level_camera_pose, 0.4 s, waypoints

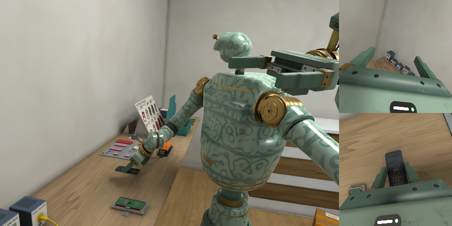R -167 532 1001, -62 77 15, 24 0 97, 50. L 144 14 380, -94 7 -34, -34 -16 93, 110. Base. Camera 608, 2 24 97, 100 -6 0
R458633500438577515524500597050 L536503345406507466466484593110 B500500500

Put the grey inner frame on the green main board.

R469633461438577515524501597046
